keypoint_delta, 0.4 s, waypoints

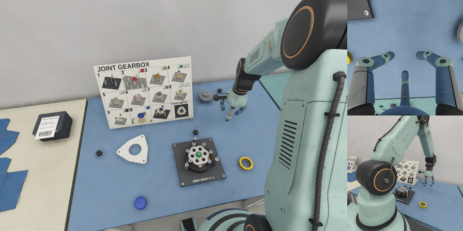R 261 620 478, -1 100 0, 41 1 91, 54, tips 0 -35 147, 30 18 146, -30 18 147. Base. Camera 700, 0 80 60, 100 0 0

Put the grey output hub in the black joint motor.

R443495549550501500455500500t500500500i500500500m500500500 B500499500
